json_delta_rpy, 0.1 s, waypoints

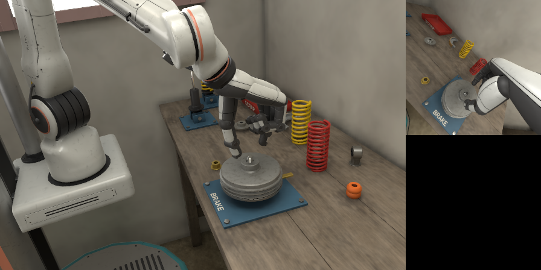R 436 -312 145, 0 0 -100, 99 17 0, 32, tips 21 29 177, 21 103 178, 9 62 106, -14 57 94, -30 55 84. Base. Camera 138 -856 497, 29 84 -46, 92 -38 -11

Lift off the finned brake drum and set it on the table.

{"arm": {"position": {"x": -0.5, "y": -0.1, "z": -6.6}, "rotation": {"roll": -0.3, "pitch": -0.1, "yaw": 0.3}, "thumb": {"thumb_x": 0.1, "thumb_y": -0.2, "thumb_z": 0.0}, "index": {"index_x": -0.3, "index_y": 0.2, "index_z": -0.1}, "middle": {"middle_x": -0.1, "middle_y": -0.1, "middle_z": 0.0}, "ring": {"ring_x": -0.1, "ring_y": 0.0, "ring_z": 0.2}, "little": {"little_x": 0.4, "little_y": 0.0, "little_z": 0.0}}, "base": {"forward": 0.6, "left": -0.5, "turn_left": 0.0}}
